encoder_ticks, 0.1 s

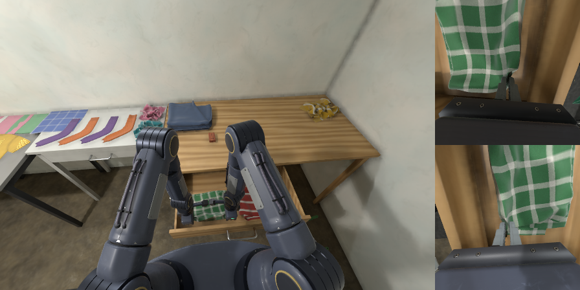R joints -21 77 -17 113 -27 -5 -47, 347 -87 716, 0 9 -100, 100 0 0, 9. L joints -20 77 -16 113 -2 -5 -72, 347 93 716, 0 -7 -100, -100 0 0, 5. Torso joints 584. Base. Head -6 49. Camera 51 -8 1598, 65 -6 -75, -10 -100 0
1806,2925,1853,3330,1738,1987,1519,9,1820,2921,1865,3335,2024,1987,1227,5,584,0,0,2048,1984,2603

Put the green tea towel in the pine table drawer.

1805,2929,1852,3331,1739,1983,1519,21,1821,2924,1865,3337,2024,1983,1227,22,584,0,0,2048,1984,2603
